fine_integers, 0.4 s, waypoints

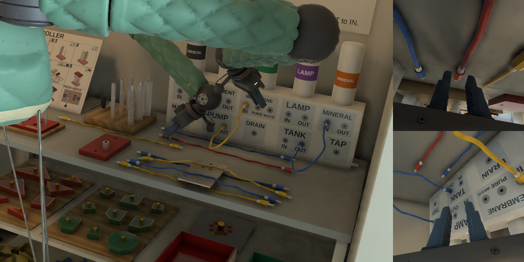R 858 -39 1046, 64 -5 -76, 7 100 0, 22. L 686 216 866, -35 54 -76, -84 -54 1, 23. Base. Camera -172 -1197 1535, 53 77 -37, 84 -53 9
85797,-3851,104612,875,24394,-329,2250,68638,21628,86587,-23539,12837,8639,2309,0,0,0

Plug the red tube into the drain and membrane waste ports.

85760,-3853,104649,872,24392,-333,2250,68560,21629,85659,-23542,12844,8650,9,-1,-1,-1
